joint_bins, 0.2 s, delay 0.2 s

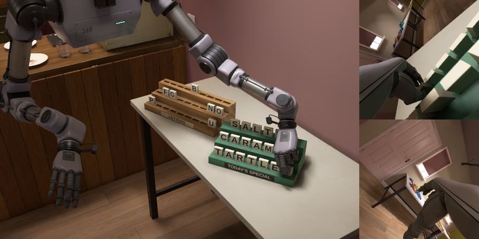R joints -22 16 126 145 50 -150, 422 -327 214, 38 -48 -79, 86 -13 49, 96, tips 15 -12 123, 26 105 124, 5 106 125, -16 106 122, -40 102 103. L joints 27 23 49 62 -60 -103, 569 413 66, 33 13 -94, -41 91 -2, 17, tips 15 -31 125, 22 -63 126, 5 -63 125, -11 -41 62, -27 -38 56. Torso joints 645. Base. Camera 1294 -520 965, -71 47 -52, 57 82 -4

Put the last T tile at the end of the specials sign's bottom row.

128 128 128 128 128 128 255 128 128 128 128 128 128 128 128 128 128 128 128 128 128 128 124 130 143 125 119 137 71 128 133 127 129 124 127 128 122 128 128 128 129 128 128 129 128 128 128 128
